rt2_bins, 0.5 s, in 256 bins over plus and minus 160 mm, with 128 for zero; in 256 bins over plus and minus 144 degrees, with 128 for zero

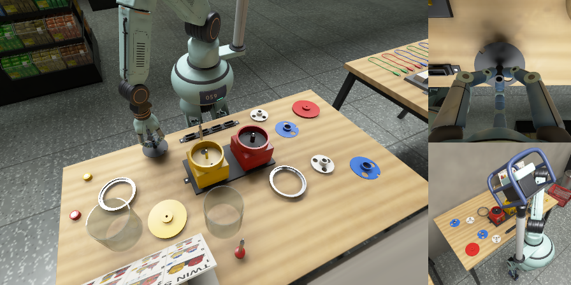R 252 -351 71, 1 0 -100, -51 -86 0, 12, tips 0 -14 146, 11 7 146, -12 7 146. Base. Camera 877 -322 718, -61 24 -76, 39 92 -3

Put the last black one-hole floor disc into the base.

0 172 167 203 128 128 118 255 128 131 126 125 125 125 132 125 125 128 128 128
